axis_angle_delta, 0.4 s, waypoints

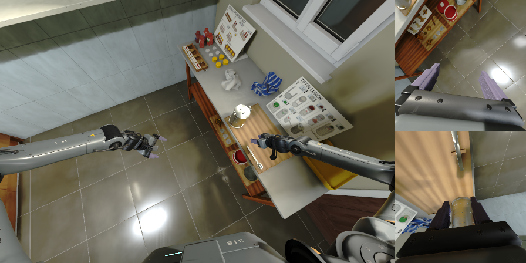R 429 -429 148, 46 12 -88, -25 97 0, 48. L 443 170 228, 4 -41 -91, -77 57 -28, 94. Base. Camera 216 -9 953, 37 -6 -93, -15 -99 0

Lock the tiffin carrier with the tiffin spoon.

right position: -13.5 -2.6 -5.3; rotation: 0.10 -0.45 0.89 2.4
left position: 0.0 0.0 0.0
base: 0.0 0.0 0.0
